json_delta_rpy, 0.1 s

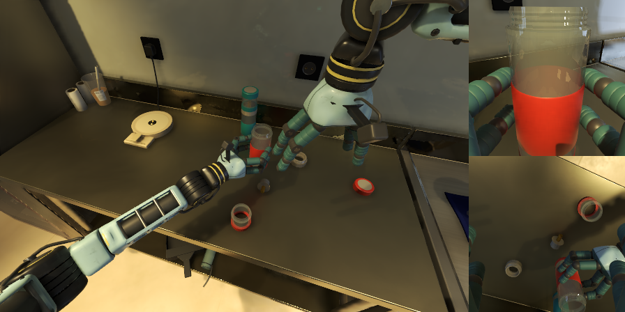R 373 -175 329, 0 0 -100, 0 100 0, 112, tips 19 -66 131, 19 66 131, -19 66 131, -19 -66 131. L 565 -118 164, 57 -82 0, -82 -57 0, 50, tips 19 34 130, 19 -33 131, -19 -33 131, -19 34 131. Base. Camera 134 -9 588, 69 -6 -72, -9 -100 0

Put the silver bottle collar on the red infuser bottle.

{"right": {"position": {"x": 0.2, "y": 0.6, "z": 0.0}}, "left": {"grip": 0.31}, "base": {"forward": -1.8, "left": 6.6, "turn_left": 2.9}}
